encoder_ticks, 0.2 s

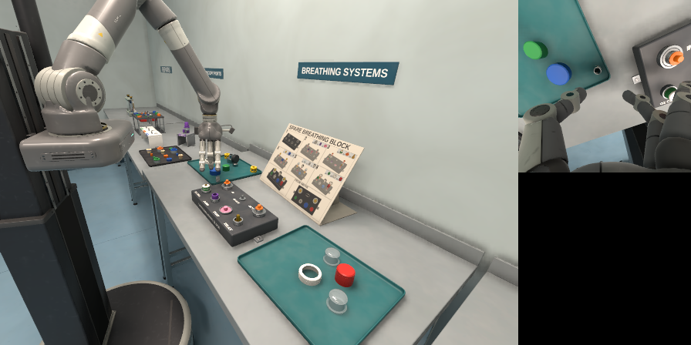R joints -56 35 -28 123 19 35 96, 437 222 111, 0 -4 -100, -14 -99 4, 64, tips 0 -44 176, 30 123 159, 0 43 178, -30 123 158. Torso joints 850. Base. Camera 355 -786 487, 26 88 -39, 96 -27 4
1411,2446,1731,3442,2270,2444,3144,64,0,-44,176,30,123,159,0,43,178,-30,123,158,850,0,0,2048

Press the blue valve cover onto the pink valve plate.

1392,2490,1752,3369,2261,2474,3146,65,0,-45,175,30,125,157,0,42,178,-30,126,156,850,0,0,2048
